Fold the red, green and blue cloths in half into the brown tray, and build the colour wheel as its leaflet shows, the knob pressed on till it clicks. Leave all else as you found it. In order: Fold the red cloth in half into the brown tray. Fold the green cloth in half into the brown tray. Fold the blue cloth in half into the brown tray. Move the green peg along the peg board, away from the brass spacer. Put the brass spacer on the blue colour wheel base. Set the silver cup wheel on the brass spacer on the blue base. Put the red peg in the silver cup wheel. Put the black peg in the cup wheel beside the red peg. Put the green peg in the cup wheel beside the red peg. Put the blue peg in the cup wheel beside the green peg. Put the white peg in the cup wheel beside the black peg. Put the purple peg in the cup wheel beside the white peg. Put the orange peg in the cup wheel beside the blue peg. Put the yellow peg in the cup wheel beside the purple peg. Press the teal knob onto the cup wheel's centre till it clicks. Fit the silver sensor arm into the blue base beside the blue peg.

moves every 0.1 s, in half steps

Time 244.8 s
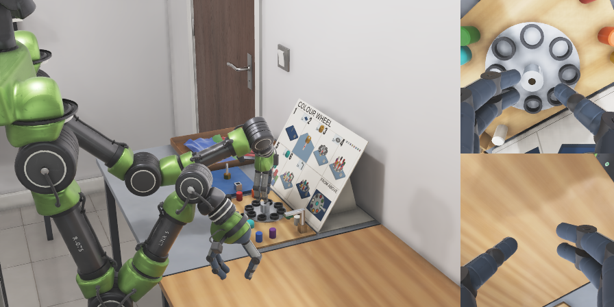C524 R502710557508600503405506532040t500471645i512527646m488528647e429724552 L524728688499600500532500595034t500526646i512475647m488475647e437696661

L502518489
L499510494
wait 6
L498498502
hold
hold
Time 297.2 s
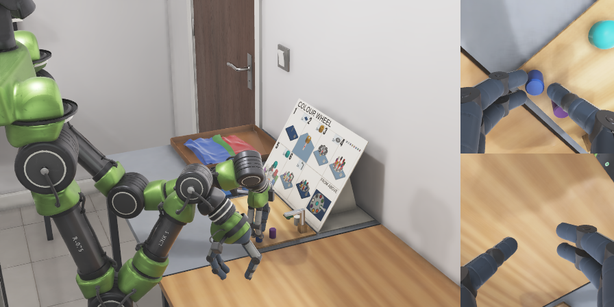C524 R502710557508600503405506532040t500471645i512527646m488528647e429724552 L519734644500600501541499591020t500519645i512482647m488483647e429703641

L496510501
hold
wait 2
Lt500499500i500503499m500502500
Lt500495500i500506499m500505500
Lm500505500
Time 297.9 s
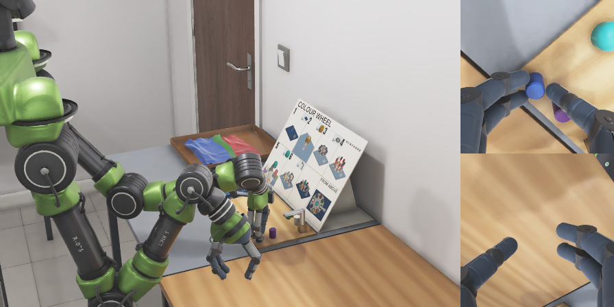C524 R502710557508600503405506532040t500471645i512527646m488528647e429724552 L519736644500600501541499591015t500517645i512485647m488485647e429703642

Lt500495500i500505500m500505500
Lt500499500i500501500m500501500
Lt500496499i500503499m500503499
Lt500495498i500504498m500504498
hold
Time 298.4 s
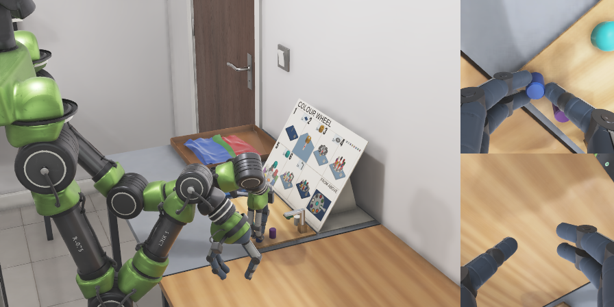C524 R502710557508600503405506532040t500471645i512527646m488528647e429724552 L519736644500600500541499591012t500515646i512486647m488487647e429703642

Lt500494497i500505498m500505498
Lt500494498
hold
hold
L498494502
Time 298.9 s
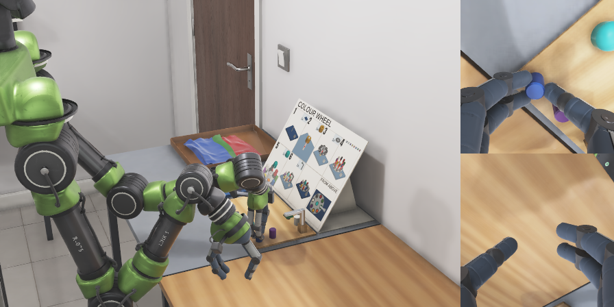C524 R502710557508600503405506532040t500471645i512527646m488528647e429724552 L519736644500600501541499591011t500515645i512486647m488487647e429703642

L498486502
L498474500
L496460503
L496444509500498500500
L493432520498496500500
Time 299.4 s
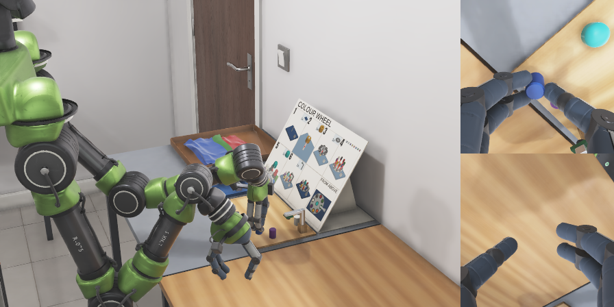C524 R502710557508600503405506532040t500471645i512527646m488528647e429724552 L518728645500600500541499591011t500515645i512486647m488487647e430702642

L490438536498492500500
L489452553498492500500
L486472568500490500500
L484486576500490502500
L481494585500490502500
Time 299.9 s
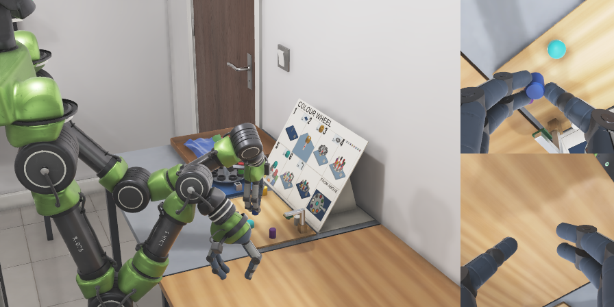C524 R502710557508600503405506532040t500471645i512527646m488528647e429724552 L516720658500600500534500594011t500515645i512486647m488487647e432701646

L480496589500490500500
L479496595500490500500
L478496600500490500500
L478498600500490500500
L478498600500490500500
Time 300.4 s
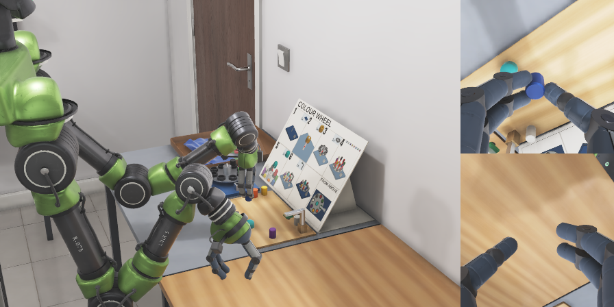C524 R502710557508600503405506532040t500471645i512527646m488528647e429724552 L512720679500600499527501596011t500515645i512486647m488487647e430703656

L479500595500490500500
L479498593500492500500
L478500592502492500500
L479498593502492500500
L481500593500490500500
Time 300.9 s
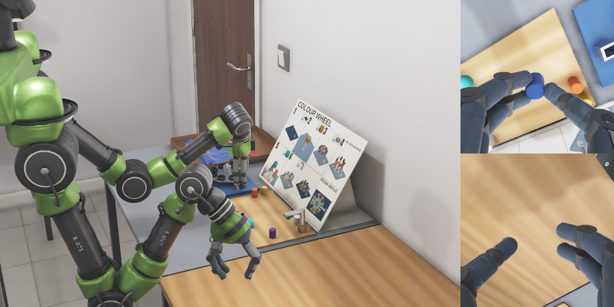C524 R502710557508600503405506532040t500471645i512527646m488528647e429724552 L508720697500600499521501598011t500515645i512486647m488487647e429703665

L480498591500490500500
L480500591500490500500
L480500589500492500500
L482500589500492500500
L482502589500492500500
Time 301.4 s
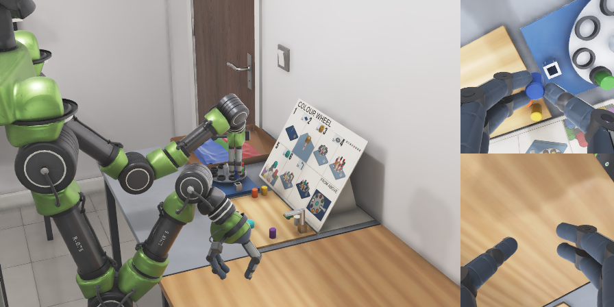C524 R502710557508600503405506532040t500471645i512527646m488528647e429724552 L503720719499600498514502599011t500515645i512486647m488487647e428701674

L482506587502492500500
L481512583
L485518562500496500500
L489522541
L495520517500498498500
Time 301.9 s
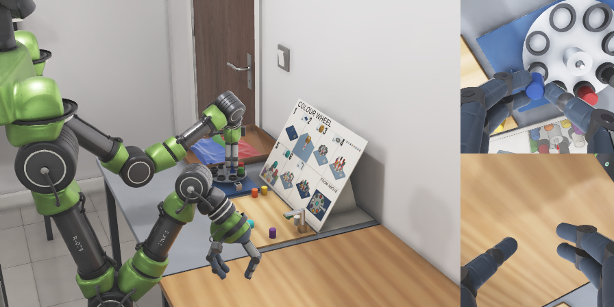C524 R502710557508600503405506532040t500471645i512527646m488528647e429724552 L500724733499600498510502599011t500515645i512486647m488487647e427700681

L497516507
L498510500
hold
hold
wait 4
L499498496
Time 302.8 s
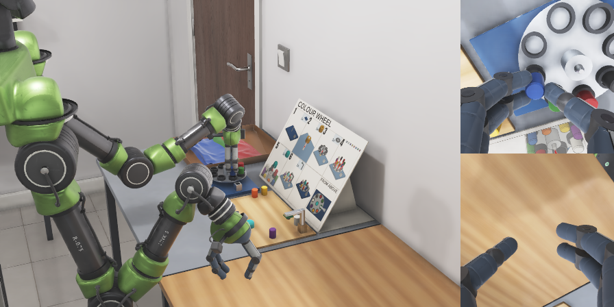C524 R502710557508600503405506532040t500471645i512527646m488528647e429724552 L500726734500600498510502599011t500515645i512486647m488487647e426700681

hold
hold
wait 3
L496500499
L496502499i500506498m500504499
L496506499
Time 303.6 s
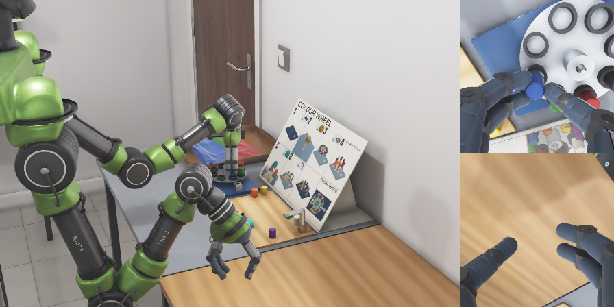C524 R502710557508600503405506532040t500471645i512527646m488528647e429724552 L500726733500600498510502599011t500515645i512486647m488487647e426701681

L498508500
L498510500
L498508500
L498508498
L498506498
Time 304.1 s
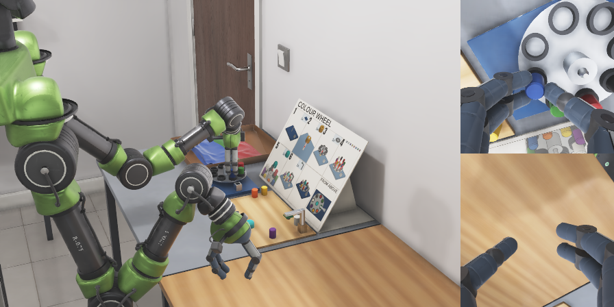C524 R502710557508600503405506532040t500471645i512527646m488528647e429724552 L500728734500600498510502599011t500515645i512486647m488487647e425701681

L498504498
hold
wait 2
Lt500497499i500503499m500502499
Lt500501500i500501500m500501500
Lt500502500i500498500m500498500
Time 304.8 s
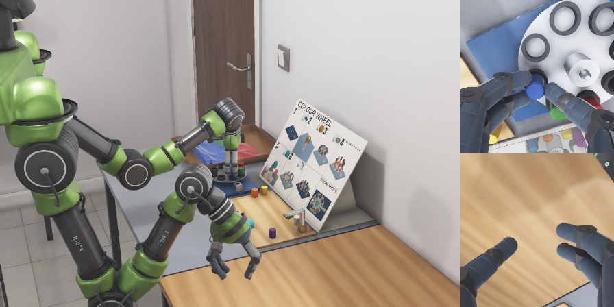C524 R502710557508600503405506532040t500471645i512527646m488528647e429724552 L500729733500600498510502599012t500516646i512486647m488487647e425701680

Lt500503500i500497500m500497500
Lt500503500i500496500m500496500
Lt500502500
Li500499500m500497500
Lm500499500
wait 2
L500492500
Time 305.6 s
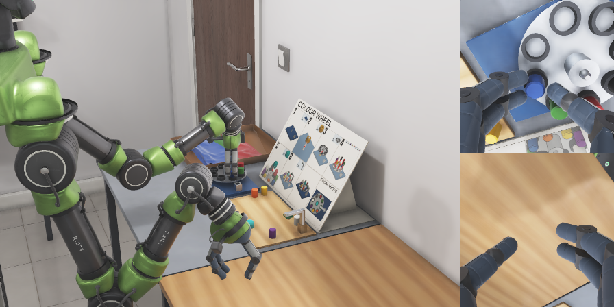C524 R502710557508600503405506532040t500471645i512527646m488528647e429724552 L500729734500600498510502599019t500519646i512482647m488482647e425701680

L500484500
L500474498500502500500
L499470496500506500500
L507470484500514500500
L517476472500524500500
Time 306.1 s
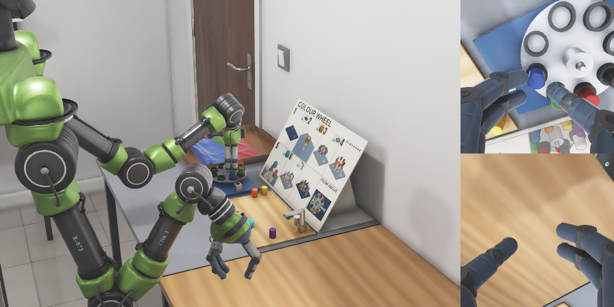C524 R502710557508600503405506532040t500471645i512527646m488528647e429724552 L501724733500600498513502599019t500519646i512482647m488482647e426700681

L528484456500532500500
L535490447502536500500
L543492435502538500500
L548494428500540500500
L552496419500540500500
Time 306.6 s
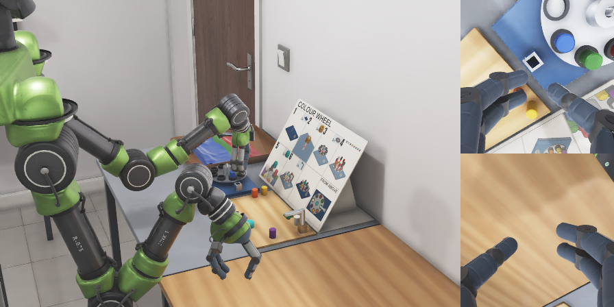C524 R502710557508600503405506532040t500471645i512527646m488528647e429724552 L509722721499600499539501592019t500519646i512482647m488482647e429700676

L556496416500540500500
L556496416500540498500
L558496416500540498500
L556498416500538498500
L556500416500538500500
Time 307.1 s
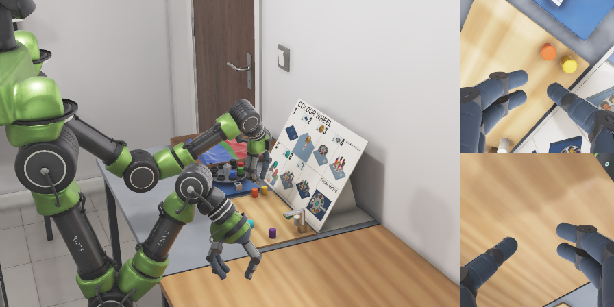C524 R502710557508600503405506532040t500471645i512527646m488528647e429724552 L522722703499600500565501576019t500519646i512482647m488482647e433698669

L556502416500538498500
L556504416500538498500
L556506416500538498500
L554506419500538498500
L554508419500538500500
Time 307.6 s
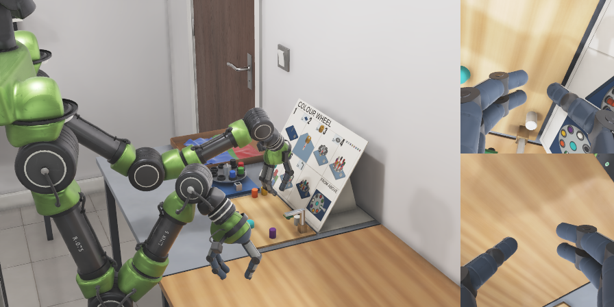C524 R502710557508600503405506532040t500471645i512527646m488528647e429724552 L534723687499600500582501557019t500519646i512482647m488482647e439693663

L552512421500538498500
L551516423500532498500
L548520428500524498500
L538524442500516498500
L525526459500512498500
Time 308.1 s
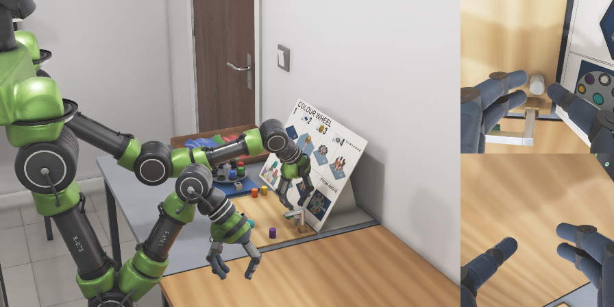C524 R502710557508600503405506532040t500471645i512527646m488528647e429724552 L547727669499600501594501535019t500519646i512482647m488482647e445686657

L512524479
L502518491
hold
L498504500
hold
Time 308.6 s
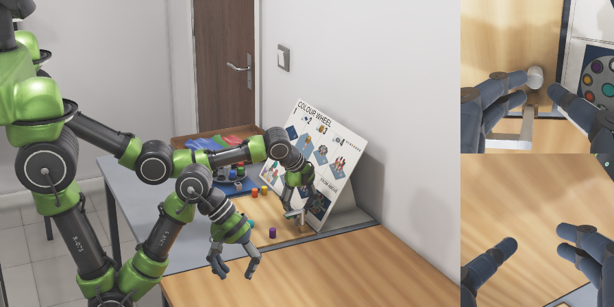C524 R502710557508600503405506532040t500471645i512527646m488528647e429724552 L548731666500600500595500532019t500519646i512482647m488482647e446685656

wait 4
L496498503
hold
L496498503
hold
hold
L496498501
L496502501
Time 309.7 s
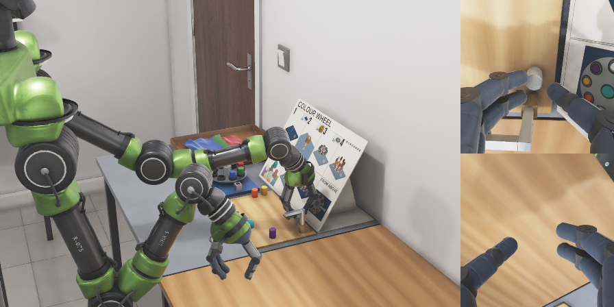C524 R502710557508600503405506532040t500471645i512527646m488528647e429724552 L548731666500600500595500532019t500519646i512482647m488482647e446685656

L496506501
L496510501
L496510499
L496512499
L496512501
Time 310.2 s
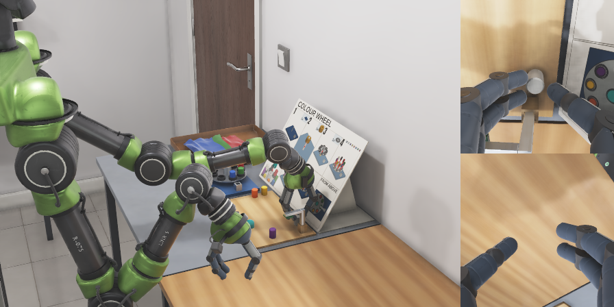C524 R502710557508600503405506532040t500471645i512527646m488528647e429724552 L548733666500600500595500532019t500519646i512482647m488482647e445686656

L496510501
L498508500
L498506500
hold
hold
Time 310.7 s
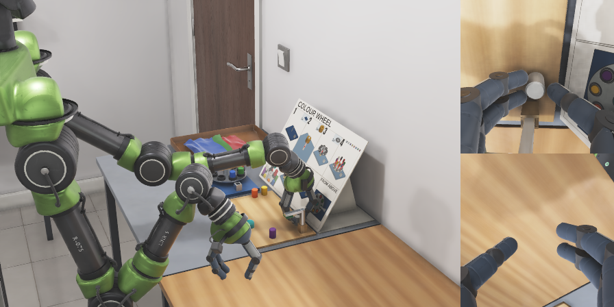C524 R502710557508600503405506532040t500471645i512527646m488528647e429724552 L548735666500600500595500532019t500519646i512482647m488482647e445686656

hold
Lt500495500i500505500m500506500
hold
Lt500495500i500505500m500506500
Lt500499500i500501500m500501500
Lt500496498i500503498m500503498
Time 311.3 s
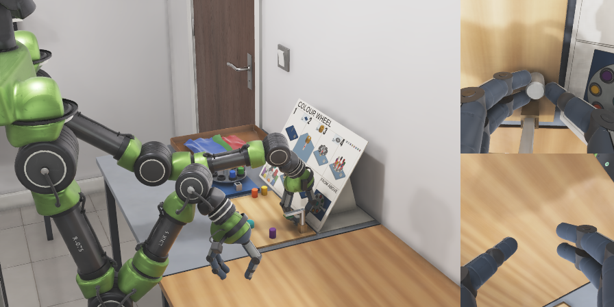C524 R502710557508600503405506532040t500471645i512527646m488528647e429724552 L548735666500600500595500532013t500516646i512485647m488486647e445686656

Lt500494497i500505498m500505498
hold
Lt500494498
hold
Li500505498
hold
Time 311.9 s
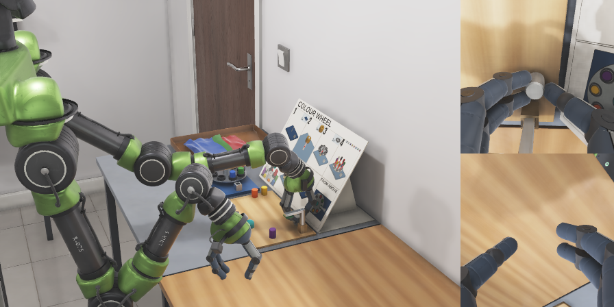C524 R502710557508600503405506532040t500471645i512527646m488528647e429724552 L548736666500600500595500532011t500514645i512486647m488487647e445686656

hold
L498492500
L498484500
L498470500
L496458501
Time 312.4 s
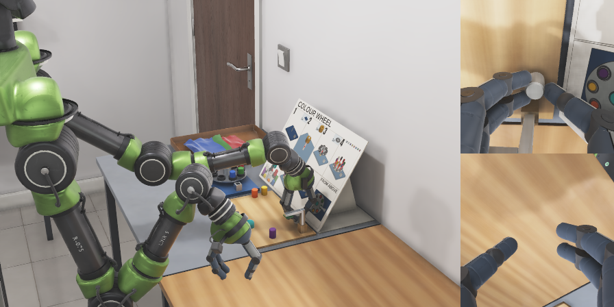C524 R502710557508600503405506532040t500471645i512527646m488528647e429724552 L548733666500600500595500532011t500514645i512486646m488487647e445686656

L495440505498498500500
L492426510498494500500
L486418521498488500500
L478424533500486500500
L470446544500484500500
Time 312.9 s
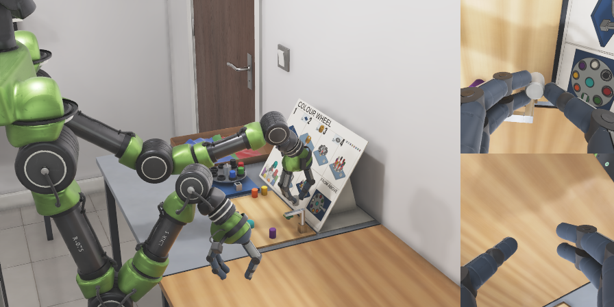C524 R502710557508600503405506532040t500471645i512527646m488528647e429724552 L546719669500600500593500537011t500514645i512486646m488487647e446684657

L465470553500482500500
L459490563498482502500
L456496571498482502500
L450496581500482502500
L445498586500482500500
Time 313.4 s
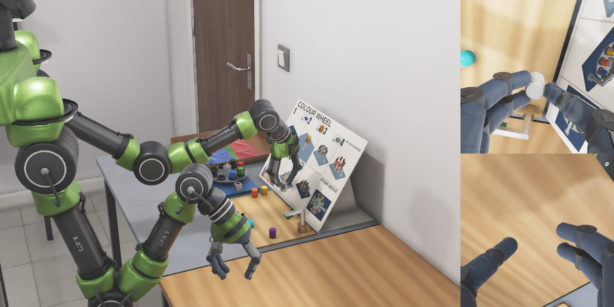C524 R502710557508600503405506532040t500471645i512527646m488528647e429724552 L539715681500600499588501548011t500514645i512486646m488487647e442689663

L443496590500482500500
L442498592500482502500
L442498594500482502500
L442500594500482502500
L443500590500482500500
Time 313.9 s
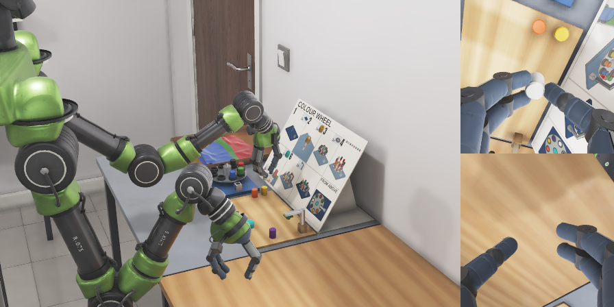C524 R502710557508600503405506532040t500471645i512527646m488528647e429724552 L525715703499600499580501561011t500514645i512486646m488487647e436694671

L445500588500482500500
L445500586500484500500
L447500585500484502500
L446502583500484502500
L446502583500484500500
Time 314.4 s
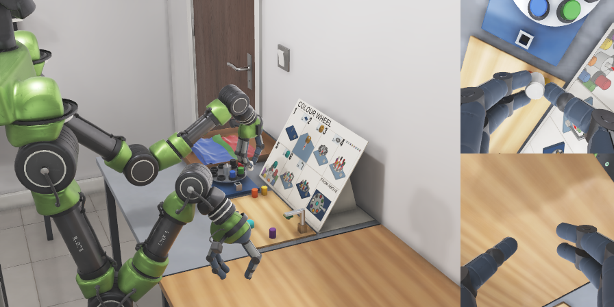C524 R502710557508600503405506532040t500471645i512527646m488528647e429724552 L514715722499600498571502570011t500514645i512486646m488487647e430697679

L446504583500484500500
L448506583500482500500
L448506581500482502500
L450508581500484502500
L450510579500484500500
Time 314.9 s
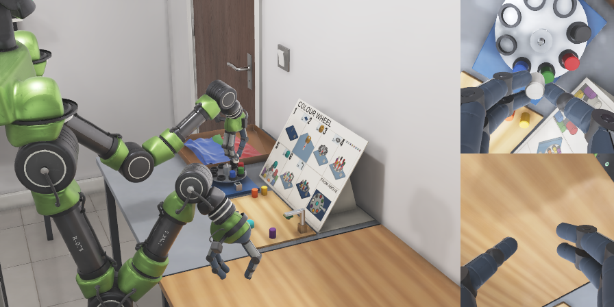C524 R502710557508600503405506532040t500471645i512527646m488528647e429724552 L502717740499600498561502579011t500514645i512486646m488487647e425698687

L451512576500484500500
L452520572500486500500
L458528567500490500500
L467534551500492500500
L479534530
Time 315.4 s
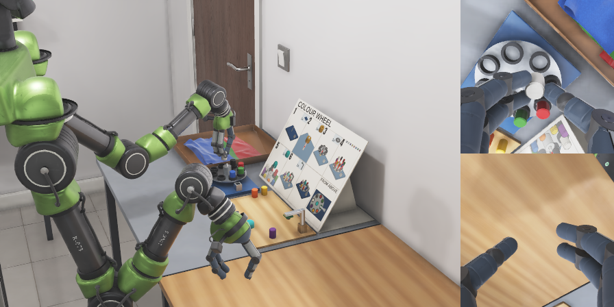C524 R502710557508600503405506532040t500471645i512527646m488528647e429724552 L493722755499600497554503584011t500514645i512486646m488487647e420699693

L490528514
L494520503
hold
L498502498
hold
hold
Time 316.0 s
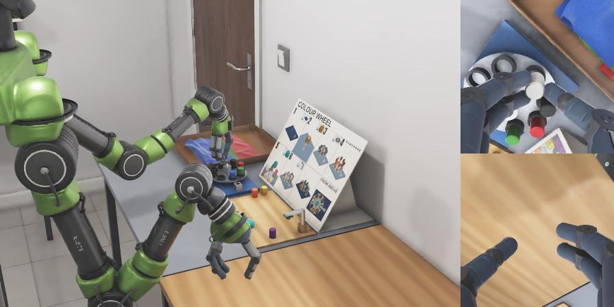C524 R502710557508600503405506532040t500471645i512527646m488528647e429724552 L492726757499600497553503585011t500514645i512486646m488487647e419700693

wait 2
L499498496
hold
Lt500495499m500505498
L500498498
hold
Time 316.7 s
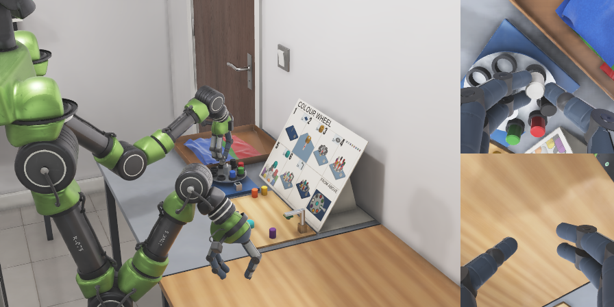C524 R502710557508600503405506532040t500471645i512527646m488528647e429724552 L492726757499600497553503585011t500515646i512486646m488487647e419700693

hold
hold
L497496496502498500500
L497496496504498499500
L497498496
L497502496
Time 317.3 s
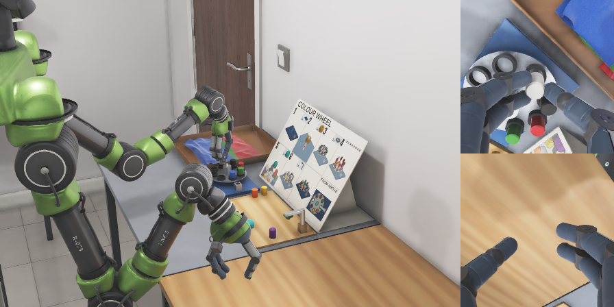C524 R502710557508600503405506532040t500471645i512527646m488528647e429724552 L492726757499600499552501585011t500515646i512486646m488487647e419700692

L498504498
L498508498
L498510498
L498510498
L498508498
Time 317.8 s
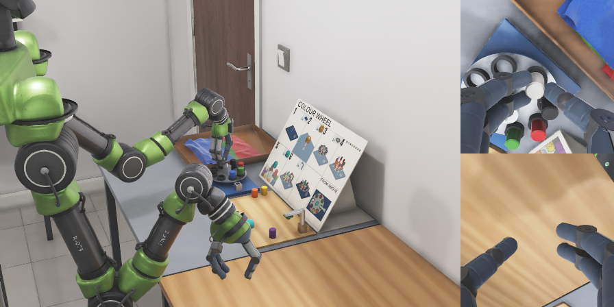C524 R502710557508600503405506532040t500471645i512527646m488528647e429724552 L492728756499600499552501585011t500515646i512486646m488487647e418701692

L498506498
hold
hold
hold
Lt500496498i500504499m500504499
Lt500498500i500501500m500501500
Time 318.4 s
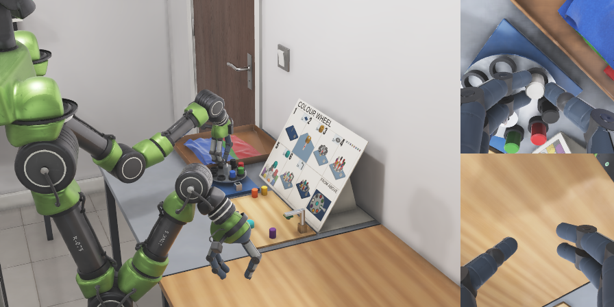C524 R502710557508600503405506532040t500471645i512527646m488528647e429724552 L491729756499600499552501585011t500515646i512486646m488487647e418701692

Lt500501500i500499500m500499500
Lt500502500i500498500m500498500
Lt500503500i500497500m500497500
Lt500503500i500497500m500497500
hold
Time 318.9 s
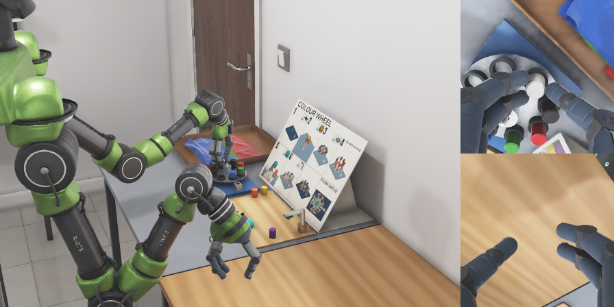C524 R502710557508600503405506532040t500471645i512527646m488528647e429724552 L491729756499600499552501585018t500518646i512483647m488484647e418701692

Li500499500m500498500
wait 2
L500492500
L500484500
L498470498
L499460494
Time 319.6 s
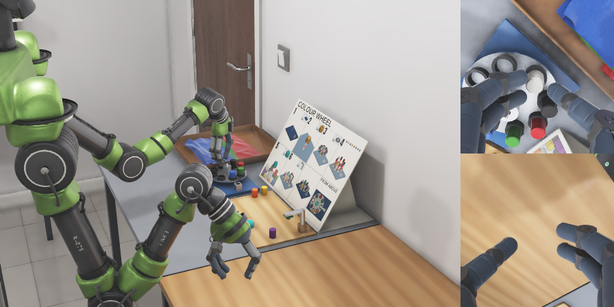C524 R502710557508600503405506532040t500471645i512527646m488528647e429724552 L492726756499600499552501585020t500519646i512482647m488483647e419701692

L504454479502496500500
L511456459502492500500
L519470437500488500500
L523482425500490500500
L527492416500490500500
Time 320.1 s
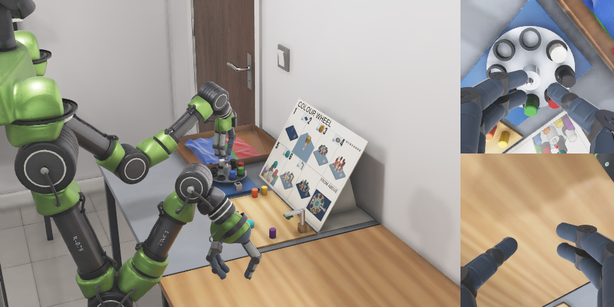C524 R502710557508600503405506532040t500471645i512527646m488528647e429724552 L495719746500600500547500588020t500519646i512482647m488483647e422701688

L527494414500492500500
L528496411500492500500
L528496409500492500500
L528498407500492500500
L528498407500490500500
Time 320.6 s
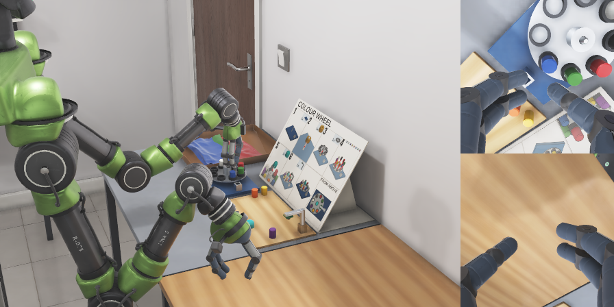C524 R502710557508600503405506532040t500471645i512527646m488528647e429724552 L502719726500600500541500591020t500519646i512482647m488483647e424703679

L528498407500490500500
L530498409500492500500
L528498409500492500500
L528498409500492500500
L528500409500492500500
